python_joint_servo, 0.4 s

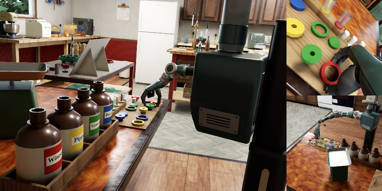R joints 44 76 -48 72 106 -56 -44, 536 -492 785, -1 1 -100, 88 47 -1, 52, tips 15 13 125, 24 81 125, 6 80 125, -10 41 58, -21 41 53. Torso joints 577. Base. Camera -111 764 1202, 47 -84 -25, -86 -50 7
arm.servo_j([0.776, 1.320, -0.831, 1.252, 1.847, -0.984, -0.768])
arm.gripper.move(0.052)
arm.move_thumb(0.015, 0.013, 0.125)
arm.move_index(0.024, 0.081, 0.125)
arm.move_middle(0.006, 0.080, 0.125)
arm.move_ring(-0.010, 0.041, 0.058)
arm.move_little(-0.021, 0.041, 0.053)
torso.move(0.577)
base.move(0.000, 0.000, 0.000)

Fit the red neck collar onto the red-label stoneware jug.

arm.servo_j([0.866, 1.357, -0.794, 1.334, 1.796, -1.100, -0.672])
arm.gripper.move(0.037)
arm.move_thumb(0.016, 0.020, 0.124)
arm.move_index(0.023, 0.077, 0.125)
arm.move_middle(0.006, 0.077, 0.125)
arm.move_ring(-0.010, 0.042, 0.057)
